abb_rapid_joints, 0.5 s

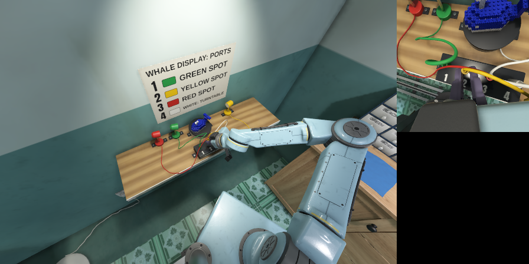R joints 11 77 80 133 -136 51 41, 340 379 79, 6 67 -74, 100 -7 1, 11. Torso joints 514. Base. Head 33 55. Camera 1 223 691, 48 31 -82, 54 -84 0
MoveAbsJ [10.7,77.0,79.8,133.4,-135.7,50.5,41.2], vmax, fine, tool0;
g_MoveTo 11.4;
Set_torso [514.5];
Set_base [0.0,0.0,0.0];
Set_head [32.5,55.0];

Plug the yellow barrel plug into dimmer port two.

MoveAbsJ [10.8,77.9,79.0,133.4,-137.1,50.5,41.3], vmax, fine, tool0;
g_MoveTo 0.0;
Set_base [-0.2,0.1,0.0];
Set_head [32.4,55.0];
